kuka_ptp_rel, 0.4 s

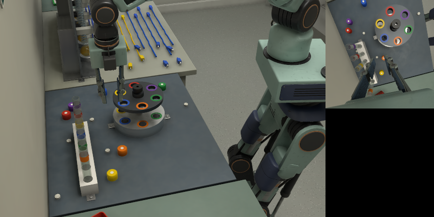R joints -37 45 -27 77 13 63 91, 586 172 201, 2 -13 -99, -98 -18 0, 34. Torso joints 422. Camera 462 1125 853, -2 -80 -59, -100 3 -1

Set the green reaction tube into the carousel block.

PTP_REL {A1 1.52, A2 1.68, A3 8.79, A4 -5.95, A5 -8.03, A6 -4.15, A7 -30.33}
